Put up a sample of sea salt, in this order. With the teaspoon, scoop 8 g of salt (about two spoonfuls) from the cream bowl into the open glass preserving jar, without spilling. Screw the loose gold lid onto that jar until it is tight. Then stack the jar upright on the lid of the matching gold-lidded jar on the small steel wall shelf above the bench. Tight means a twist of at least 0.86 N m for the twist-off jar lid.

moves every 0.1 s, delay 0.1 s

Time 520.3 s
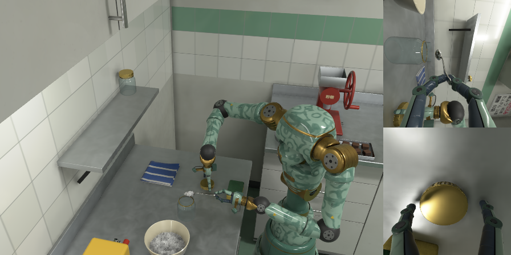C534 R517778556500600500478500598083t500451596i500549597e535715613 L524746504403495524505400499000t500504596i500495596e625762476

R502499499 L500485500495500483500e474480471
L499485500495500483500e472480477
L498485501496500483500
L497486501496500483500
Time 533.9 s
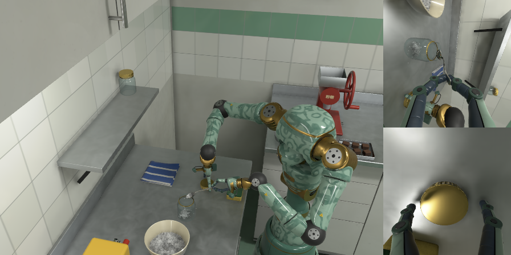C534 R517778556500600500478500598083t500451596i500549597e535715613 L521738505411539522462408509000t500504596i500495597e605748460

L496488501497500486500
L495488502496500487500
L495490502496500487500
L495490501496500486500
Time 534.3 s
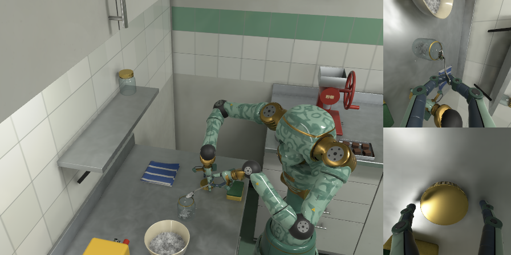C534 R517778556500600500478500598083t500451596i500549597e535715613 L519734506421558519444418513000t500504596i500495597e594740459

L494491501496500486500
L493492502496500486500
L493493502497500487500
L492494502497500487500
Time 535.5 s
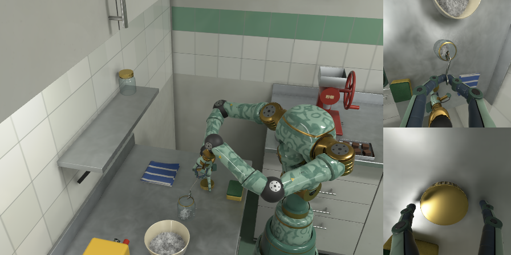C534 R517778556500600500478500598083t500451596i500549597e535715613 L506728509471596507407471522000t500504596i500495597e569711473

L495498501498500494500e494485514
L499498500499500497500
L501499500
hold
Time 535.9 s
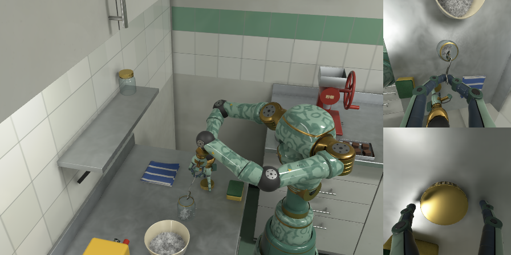C534 R517778556500600500478500598083t500451596i500549597e535715613 L504728509480598504405479523000t500504596i500495597e566704478

L502499500
hold
hold
hold
hold
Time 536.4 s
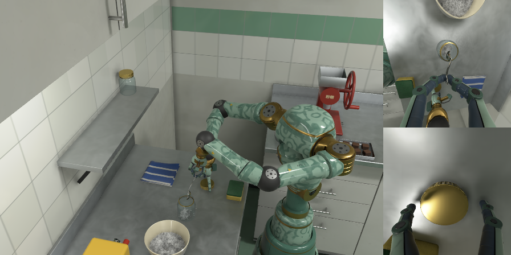C534 R517778556500600500478500598083t500451596i500549597e535715613 L504728510480598504405479523000t500504596i500495597e566704479

L502499499
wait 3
L505494499501500501500
L508489498501500504500
L512484494502500507500
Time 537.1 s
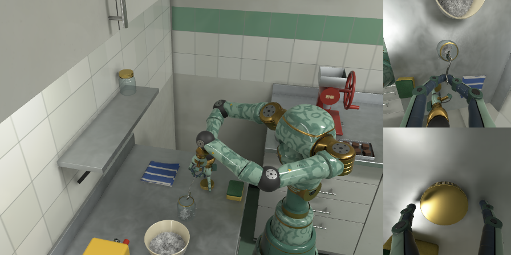C534 R517778556500600500478500598083t500451596i500549597e535715613 L504727509479598505405479523000t500504596i500495597e566704478

L516482490503501509500
L521490482504503511500
L525500474504505513500
L527508468504505513500
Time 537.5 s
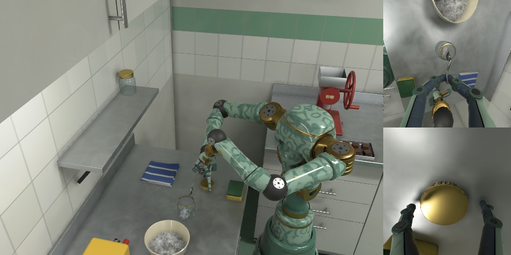C534 R517778556500600500478500598083t500451596i500549597e535715613 L510721505467594509409466523000t500504596i500495597e571706467

L528512466504505513500
L527519466504504512500
L527526467504503511500
L526532468504502510500
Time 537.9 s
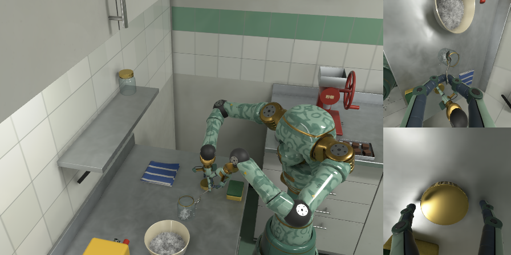C534 R517778556500600500478500598083t500451596i500549597e535715613 L521727492450585517419448527000t500504596i500495597e588718450

L525535469504501509500
L525536469503500508500
L524537470503500508500
L521535475503500509500
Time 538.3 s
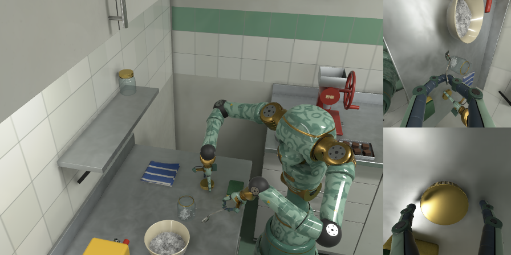C534 R517778556500600500478500598083t500451596i500549597e535715613 L532742478440577522428436525000t500504596i500495597e612728441

L517533482503500509500e538502494
L511529490503500507500e525495494
L507526495502500505500e514496497
L505522499501500503500e507500500
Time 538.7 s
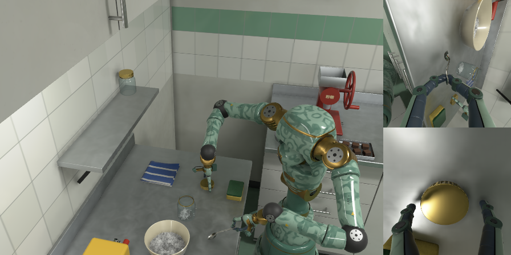C534 R517778556500600500478500598083t500451596i500549597e535715613 L539756470431568525436426522000t500504596i500495597e629730439

L503520500501500502500e503502501
L502519500e500503501
L502519499500500501500t500490495i500516491e500503501
L502518500e499504502
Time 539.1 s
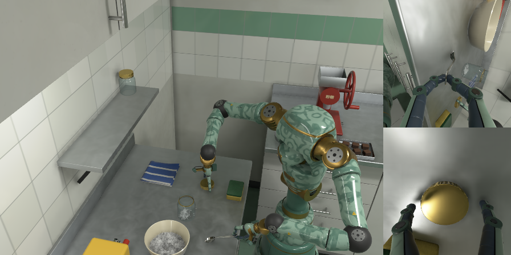C534 R517778556500600500478500598083t500451596i500549597e535715613 L540765470429565526439424521000t500503596i500495597e631730439

L502517500e498503502
L502515501e498503502
L501513500e498503501
L501510500e496502501
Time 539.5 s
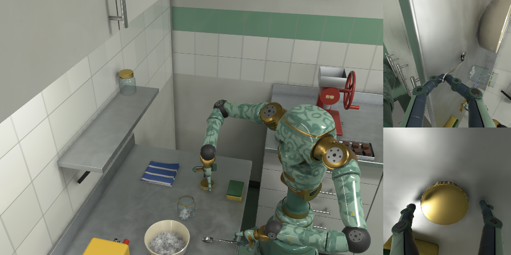C534 R517778556500600500478500598083t500451596i500549597e535715613 L541773470428565526439424522000t500503595i500494597e631731440

L501506500e497499500
Le498499500
Lt500492496
hold
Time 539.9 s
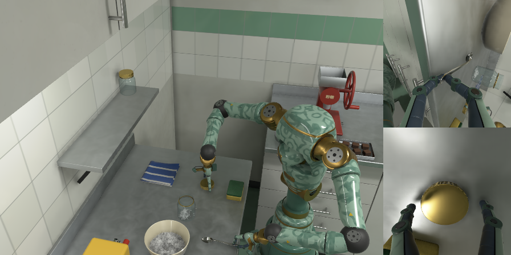C534 R517778556500600500478500598083t500451596i500549597e535715613 L541776470428565526439424522000t500502595i500494597e630731440

hold
hold
hold
L500499501t500493496i500518489
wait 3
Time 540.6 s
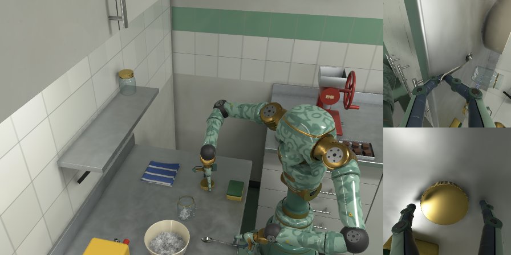C534 R517778556500600500478500598083t500451596i500549597e535715613 L540776470428565526439424522000t500502595i500494597e630732440

Rt500506500i500495500 Lt500496498i500510495
L501500501500500501500t500499500i500500501e497497498
Rt500505500i500495500 Lt500502500i500498500e497496498
Rt500504500i500496500 Lt500504500i500496499
Ri500495500 L503499499500499500500t500507500i500495498e499496498
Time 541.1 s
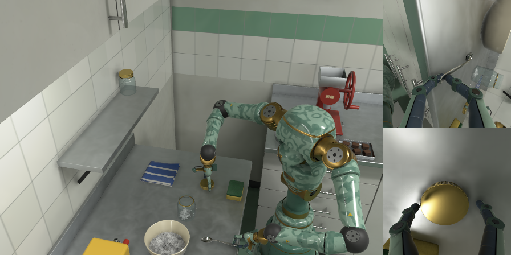C534 R517778556500600500478500598077t500456596i500544597e535715613 L540776470428564526440423522000t500503595i500492598e629731440

Rt500503500 L505500498t500508501e501494497
Rt500503500i500496500 L510499497t500505501i500498500e504491495
Ri500496500 L514499496501500501500e508489494
Rt500503500i500496500 L517497494501500503500e512488495
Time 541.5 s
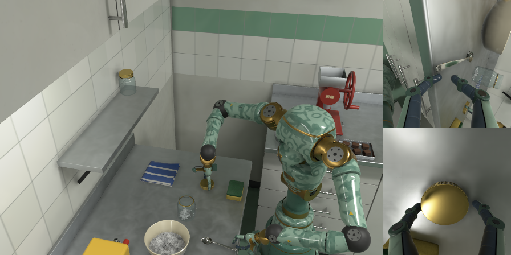C534 R517778556500600500478500598068t500460596i500539597e535715613 L542776469428564525439423521013t500511596i500488597e630728438

Ri500496500 L517494494502500505500e515488496
Rt500503500i500496500 L517490495503500509500e519490497
Rt500503500i500495500 L516485495505500512500
Rt500498500 L512479497505501512500
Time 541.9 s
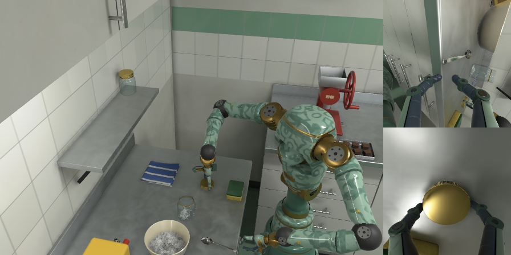C534 R517778556500600500478500598061t500463596i500535597e535715613 L549774467423558526446418519013t500512596i500488597e637724437

Rt500507501i500488500 L507475499504501510500
Rt500525497i500465491 L503478500503500507500
Rt500540488i500451475 L501484500502500505500
Rt500542484i500449469 L501492501
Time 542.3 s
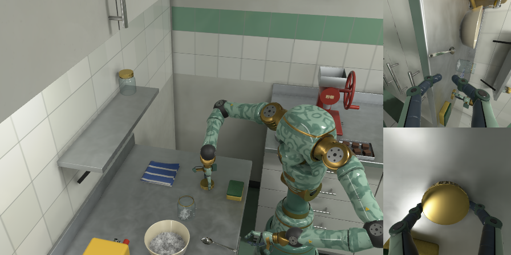C534 R517778556500600500478500598056t500464597i500532597e535715613 L552764466415544530458410514013t500512596i500488597e644720437

Rt500542483i500448466
hold
L501499500
hold
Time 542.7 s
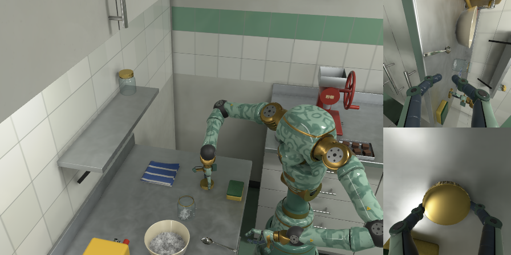C534 R517778556500600500478500598055t500466596i500532597e535715613 L552763466414542530460409514013t500512596i500488597e645720437

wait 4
R501499501
hold
hold
hold
R501495501 L500500503497501502500t500512501i500488500
R501488501 L498499506493502504500t500524501i500477500
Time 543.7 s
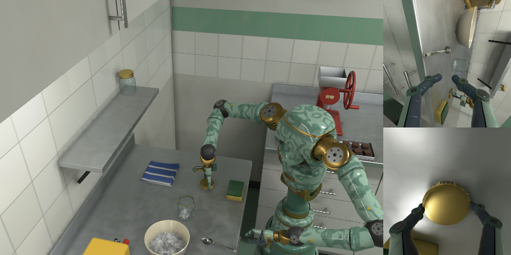C534 R517778556500600500478500598055t500466596i500532597e535715613 L552762466414542530460409514013t500512596i500488597e645720437

R501479500 L495498509487504507500t500532500i500466500
R500471499 L493498513482506510500t500526499i500472499e493512503
R499467498 L492499515479508512500
R497467495 L491498516477509512500t500507499
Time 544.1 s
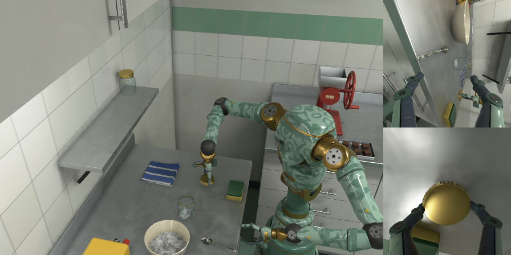C534 R517770556500600500478500598055t500466596i500532597e535712614 L550762469412539528470410532074t500542597i500458598e644724438

R493472489 L491498516476508512500
R488477482 L491498516476508513500e486509503
R484481477 L490498516477508513500i500499500e484506501
R482483475 L490498516477509512500e483504501
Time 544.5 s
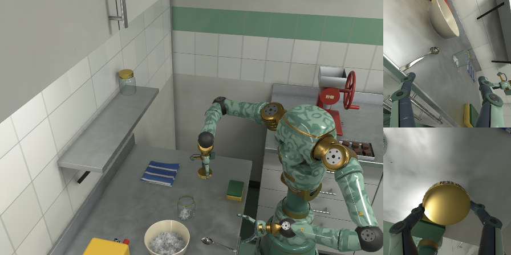C534 R513758551500600500478500598055t500466596i500532597e532711611 L545762476410533527491424565083t500549596i500451597e639729439

R482483474 L491499516477509512500e482503501
R483484474 L491498516477508513500e480501500
R484485475 L491498516477508513500e479499499
R484485477 L491498516477509512500e477496499
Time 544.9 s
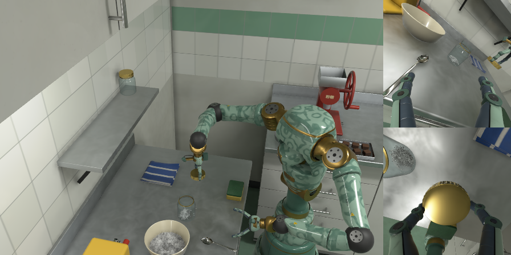C534 R505751540500600500478500598055t500466596i500532597e526712599 L540761483408527528512451586083t500549596i500450597e632731439

R488488483 L491498516477509512500e476495500
R494492489 L490499516478508512500e474495501
R498496496 L486501516483506510500e472498504
R500498499 L482504516488504508500e471502508
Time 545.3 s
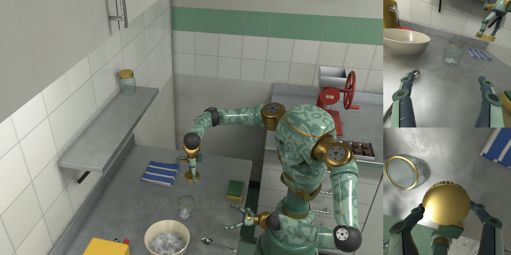C534 R500746532500600500478500598055t500466596i500532597e522712590 L536761489407521531529486595083t500549596i500450597e622729439

L478507516494502506500e472509513
L474509516499501505500e475515517
L472510516501500504500
L473511516501500504500
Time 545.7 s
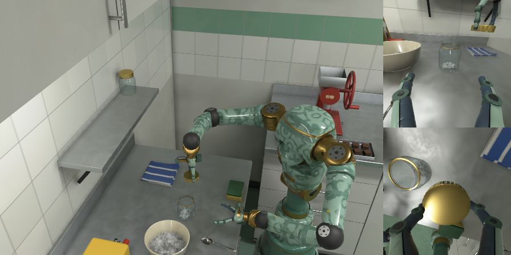C534 R500746531500600500478500598055t500466596i500532597e522712590 L526763496407515533534500594083t500549596i500450597e610732444

L474510515502500503500
L476509514502500503500
L483507510
L490504506500500501500
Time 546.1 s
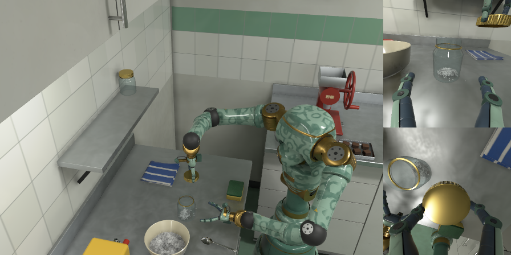C534 R500746531500600500478500598055t500466596i500532597e522712590 L513768502406510533534500594083t500549596i500450597e601739453

L496501503
hold
hold
hold
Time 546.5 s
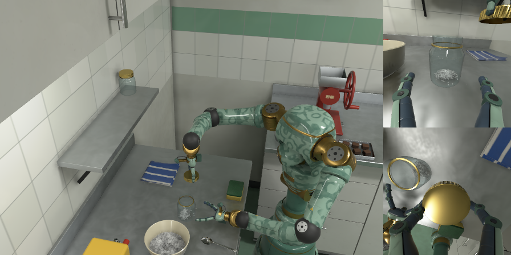C534 R500746531500600500478500598055t500466596i500532597e522712590 L510769504406509534534500594083t500549596i500450597e599741456

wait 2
L501498499500500501500
hold
L502499499
hold
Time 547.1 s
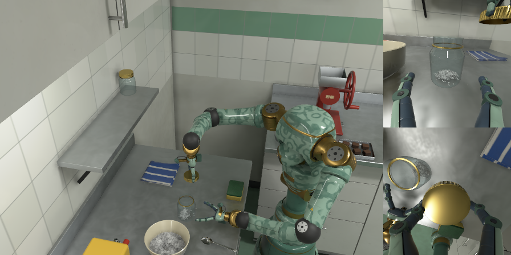C534 R500746531500600500478500598055t500466596i500532597e522712590 L510769503406508533534500594083t500549596i500450597e599741456

hold
R500500495 L498499502
R499501489 L494499503
R497501482 L489500504
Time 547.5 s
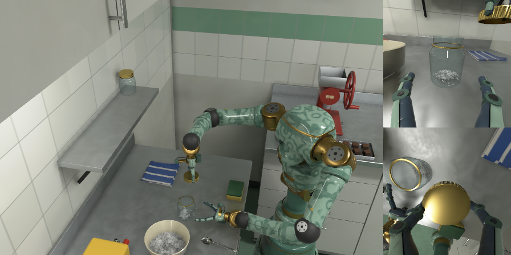C534 R499746530500600500478500598055t500466596i500532597e522712589 L509769504406508533534500594083t500549596i500450597e599741457

R496501476 L485501506
R495502473 L483501507
R495502473 L482501507500499499500
R495502473 L482501507
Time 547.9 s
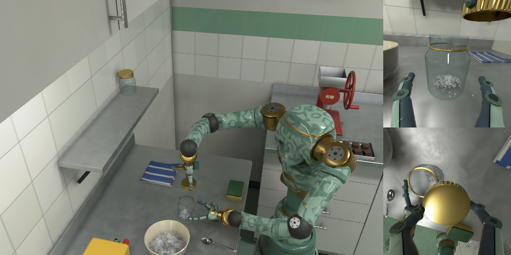C534 R497748520500600500478500598055t500466596i500532597e520713580 L502770506406508533534500594083t500549596i500450597e594742461

R495502474 L484501507
R497501480 L488500506
R499500487 L493499504
R500499493 L498499502
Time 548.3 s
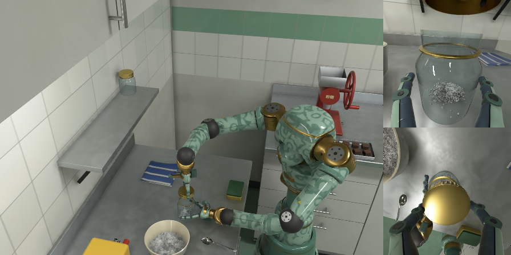C534 R495749510500600500478500598055t500466596i500532597e519713569 L495771508406509533533500594083t500549596i500450597e588741468

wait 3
Lt500495500i500505500
hold
Lt500495500i500505500
Lt500496500i500504500
Lt500496500i500504500
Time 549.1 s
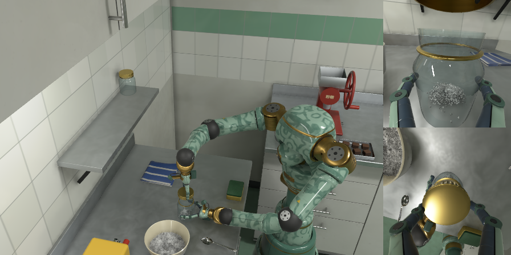C534 R495749509500600500478500598055t500466596i500532597e519713567 L495771509406509533533500594077t500544596i500456597e587741469

Li500504500
Lt500497500i500504500
Lt500502500i500504500
Lt500493501i500513501
Lt500474500i500538495
